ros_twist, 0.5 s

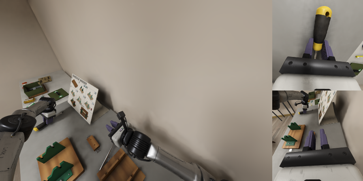R 399 271 240, 13 96 -25, 99 -13 0, 17. L 281 863 28, -37 15 -92, -4 98 17, 27. Base. Head 29 37. Camera 236 41 653, 70 38 -60, 48 -88 0

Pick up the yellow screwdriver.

right_twist: {linear: {x: 0.000, y: 0.000, z: 0.000}, angular: {x: 0.00, y: 0.00, z: 0.00}}
right_gripper: {position: 0.017}
left_twist: {linear: {x: 0.001, y: 0.000, z: 0.187}, angular: {x: 0.00, y: 0.00, z: 0.00}}
left_gripper: {position: 0.000}
cmd_vel: {linear: {x: 0.000, y: 0.000}, angular: {z: 0.000}}
head: {pan: 0.00, tilt: 0.00}
